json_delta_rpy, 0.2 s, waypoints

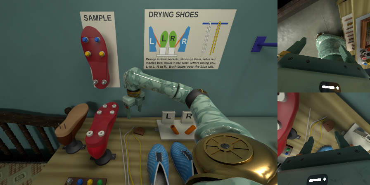R 476 -454 920, 5 -7 -100, -17 -98 6, 70. L 313 177 724, 0 0 -100, 0 -100 0, 110. Base. Head -55 25. Camera 182 -76 1268, 52 -74 -42, -82 -57 0

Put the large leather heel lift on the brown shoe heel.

{"right": {"position": {"x": -1.8, "y": -5.4, "z": -18.5}, "rotation": {"roll": 4.0, "pitch": 3.4, "yaw": 23.1}}, "left": {"position": {"x": -0.1, "y": -0.2, "z": 0.0}}, "base": {"forward": 0.0, "left": 0.1, "turn_left": 0.0}}
